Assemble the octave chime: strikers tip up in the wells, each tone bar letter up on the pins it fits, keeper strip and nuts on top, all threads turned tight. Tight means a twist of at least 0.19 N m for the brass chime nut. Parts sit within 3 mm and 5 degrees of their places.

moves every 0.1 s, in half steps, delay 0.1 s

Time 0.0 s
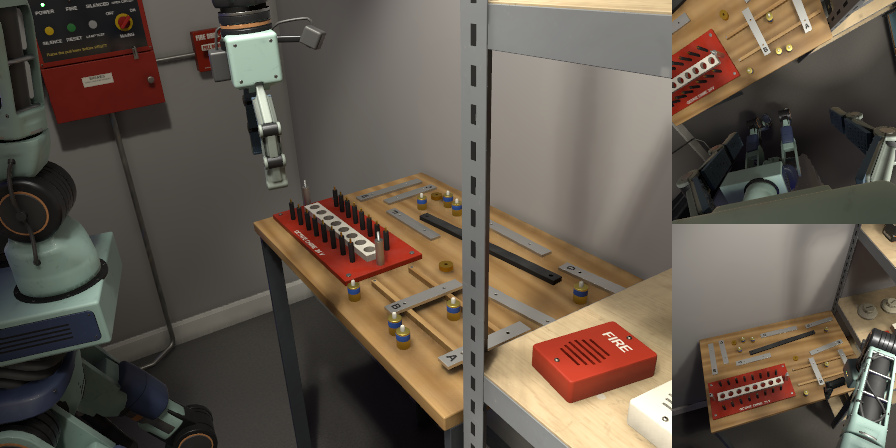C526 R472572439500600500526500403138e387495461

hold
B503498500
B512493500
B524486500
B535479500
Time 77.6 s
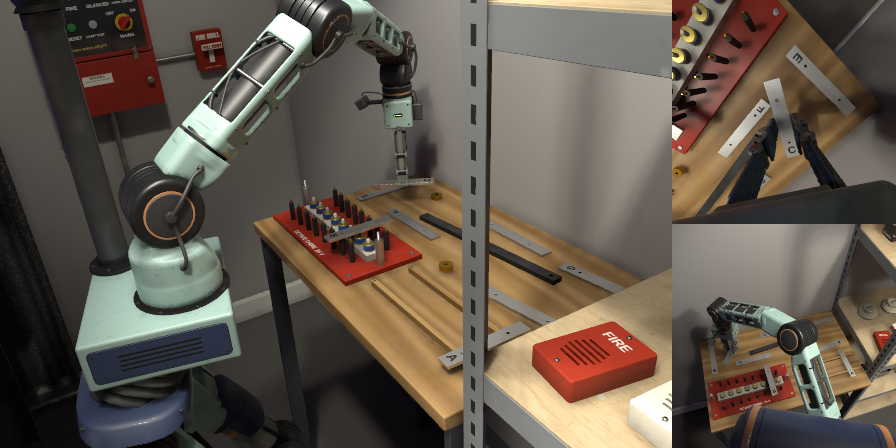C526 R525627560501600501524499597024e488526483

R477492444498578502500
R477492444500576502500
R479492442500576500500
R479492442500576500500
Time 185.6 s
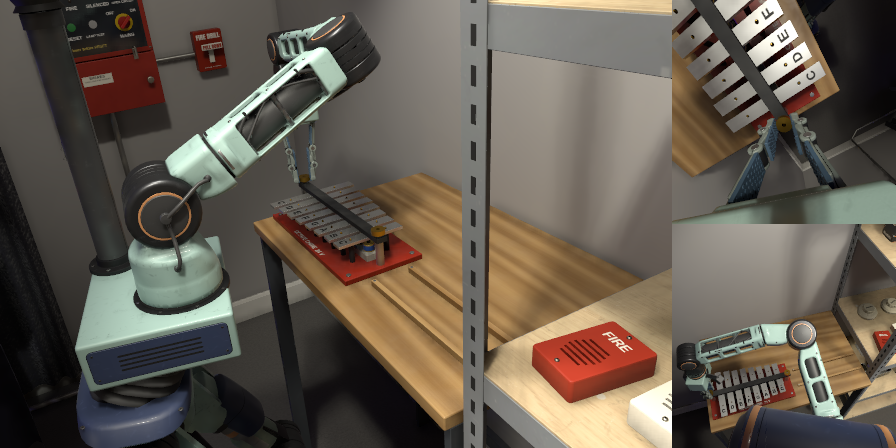C526 R470622566500600500401500483024e501543484

R500504500500536500500
R500504500500566500500e490484500
R500504500500592500500
R500504500500606500500
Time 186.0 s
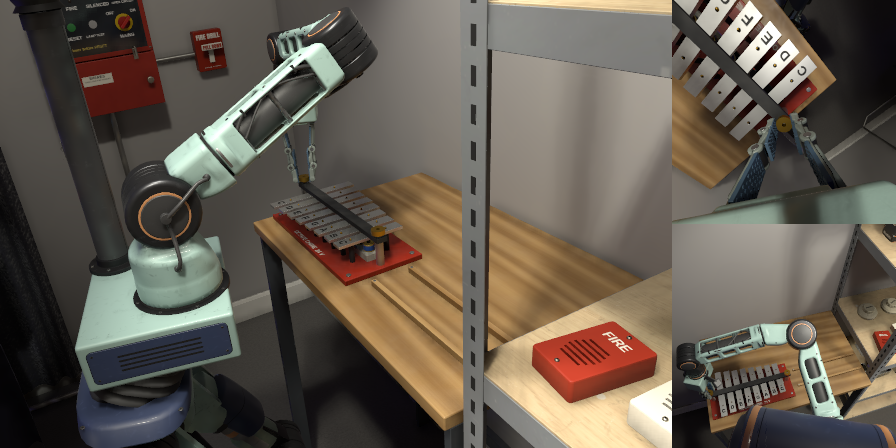C526 R470622566500600500402500519024e498540484

R500504500500610500500e478468500
R500504498500608500500
R500504498500608500500
R500504498500608500500e474470499
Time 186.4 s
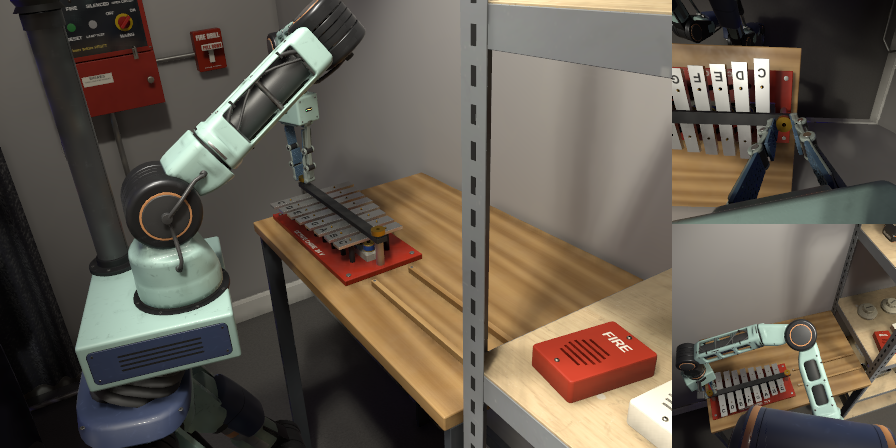C526 R470622567500600500446500584024e493532484

R500504498500610500500
R500504498500608500500
R500504498500608500500
R500504498500608500500e470472501
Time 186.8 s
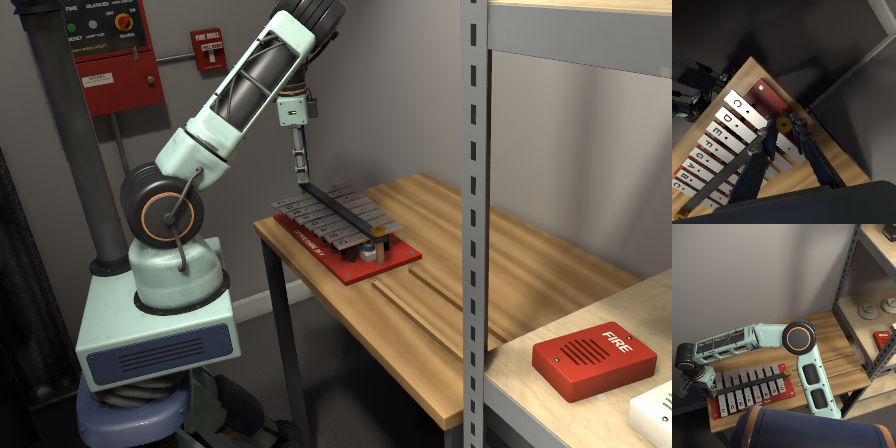C526 R470622567500600500523500597024e486525484

R500504498500608500500
R500504496500610500500
R500504496500610500500
R500504496500608500500e468476503
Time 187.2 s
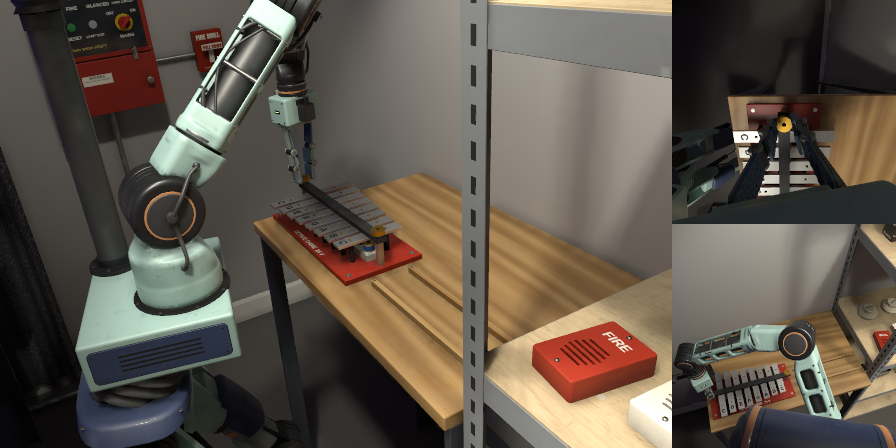C526 R470622567499600500586500551024e479520485

R500504496500610500500
R500504496500608500500
R500504496498608500500
R500504496498610500500e470486507
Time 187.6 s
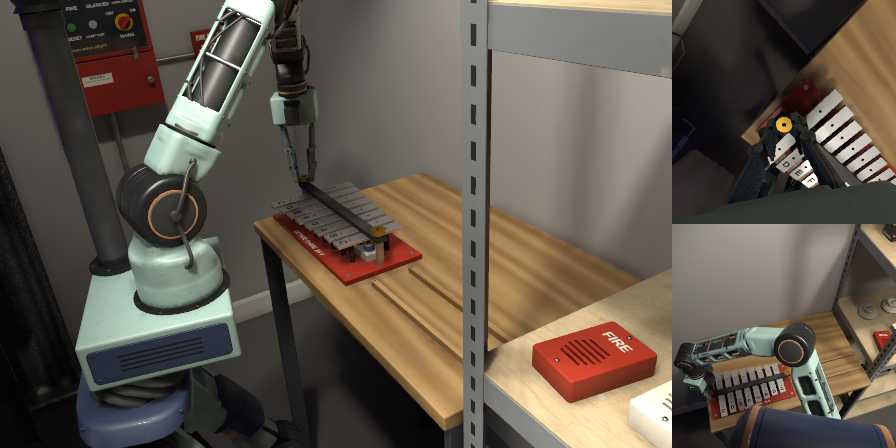C526 R470622567500600500596500473024e471515487

R498504496500608500500
R498504496500608500500
R498502496500608500500
R498502496500610500500
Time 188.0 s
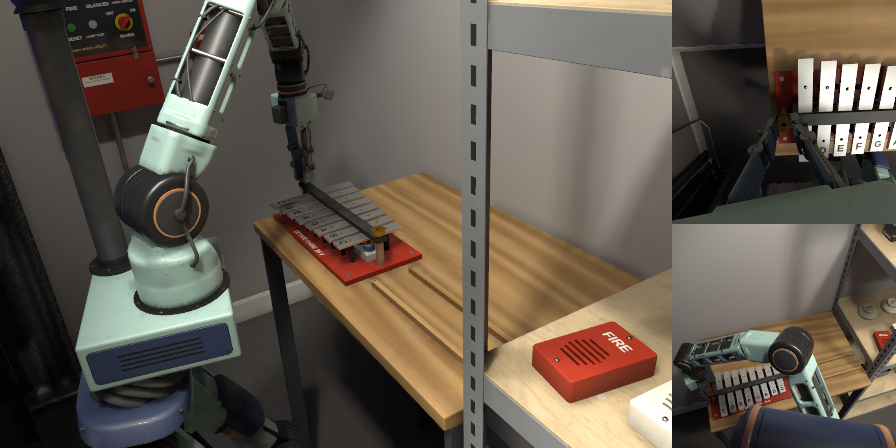C526 R470622567500600500547500412024e465512488

R498502496500608500500
R498502496500608500500e478494506
R498502496500608500500
R498502496500610500500
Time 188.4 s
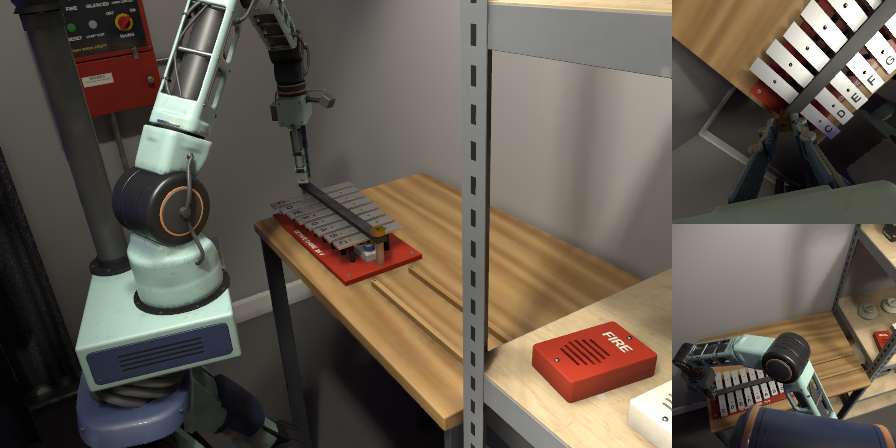C526 R470622567500600500469500405024e459511490

R498502496500608500500
R498502496500608500500
R498502498500610500500
R498502498500608500500
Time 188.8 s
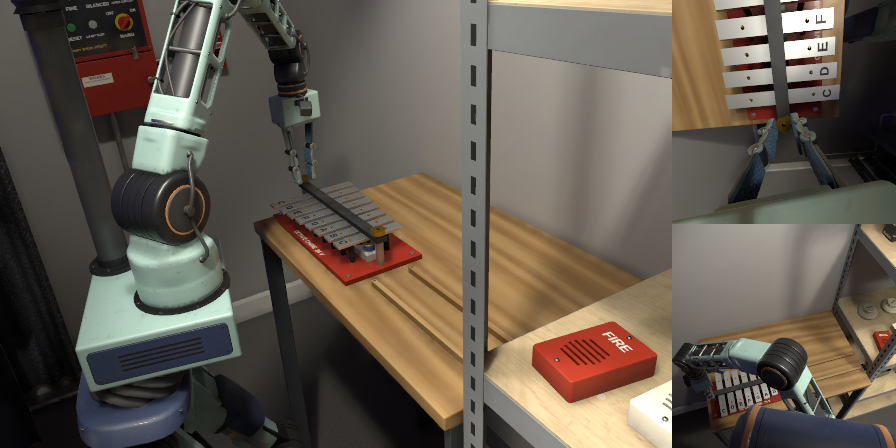C526 R470622567500600500410500457024e453510491

R498504496500604500500e464496511
R498504496500582500500e440496521
R498504496498556500500e419502530
R498504496498544500500e409510536
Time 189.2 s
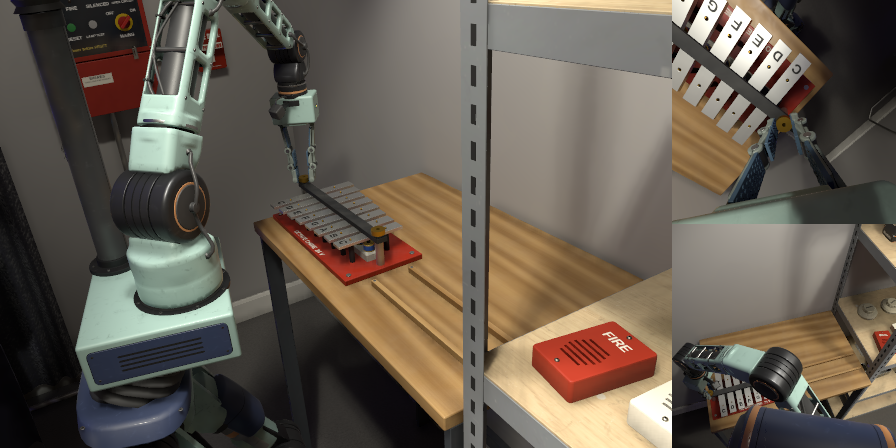C526 R470622567500600500403499523024e442509495

R500504494498542500500e407518538
R500504496498540500500e409526540
R500502496498526500500e439522529
hold
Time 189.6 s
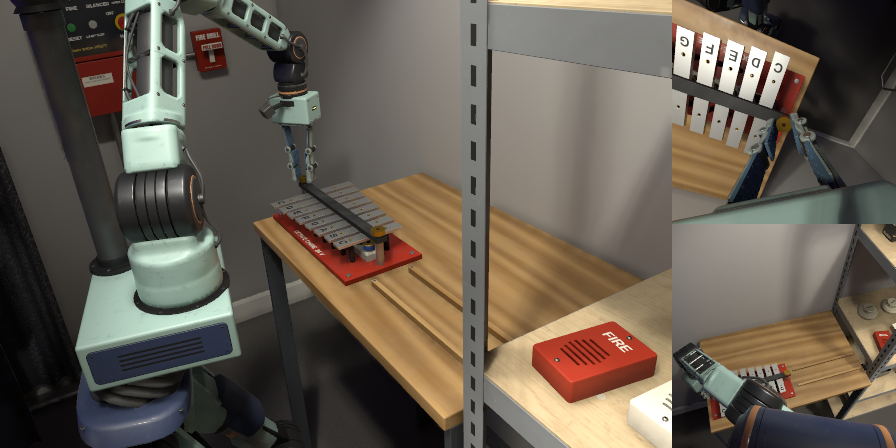C526 R470622567499600500414499550024e425513502

R500502496498502500500
hold
R500502496498498500512
R500502496498490500500e494504502
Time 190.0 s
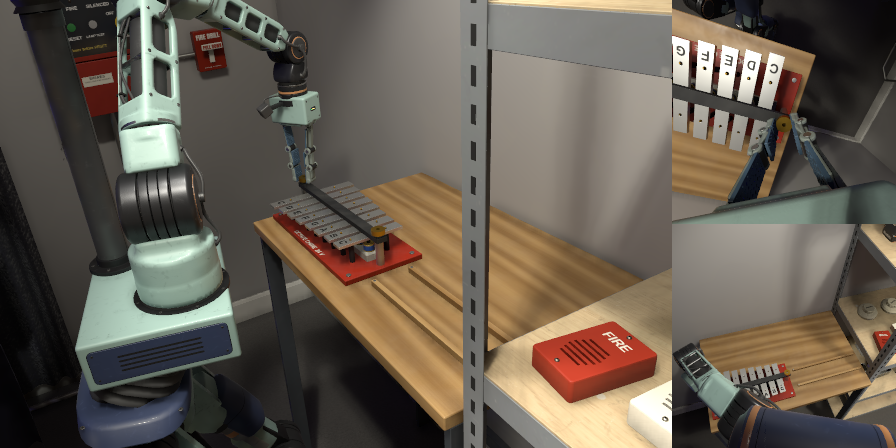C526 R470622567499600500415499552024e424514503

R500500498498476500500e490504504
R498498500500442500500
R500498500500410500500
R502500500500394500500
